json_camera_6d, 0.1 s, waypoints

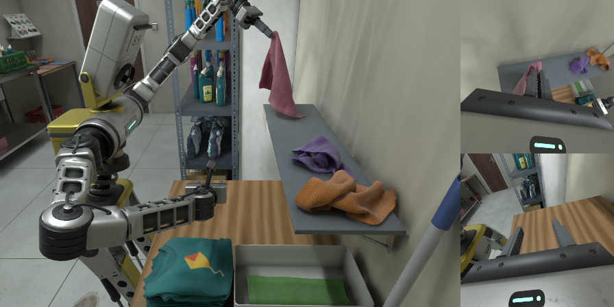R -64 95 940, 3 -14 99, 100 0 -3, 59. L 140 -432 1102, 73 68 -7, -45 40 -79, 4. Base. Camera 1559, -1 -89 -45
{"right": {"position": [-0.064, 0.095, 0.940], "rotation": [-0.004, -0.990, -0.143, 1.000, 0.000, -0.028], "gripper": 0.059}, "left": {"position": [0.140, -0.432, 1.102], "rotation": [0.516, -0.608, -0.603, -0.455, 0.402, -0.795], "gripper": 0.004}, "base": [0.000, 0.000, 0.000]}

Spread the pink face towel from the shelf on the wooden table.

{"right": {"position": [-0.063, 0.095, 0.940], "rotation": [-0.006, -0.990, -0.141, 1.000, -0.002, -0.027], "gripper": 0.059}, "left": {"position": [0.120, -0.445, 1.073], "rotation": [0.520, -0.628, -0.580, -0.413, 0.409, -0.813], "gripper": 0.002}, "base": [0.000, 0.000, 0.000]}
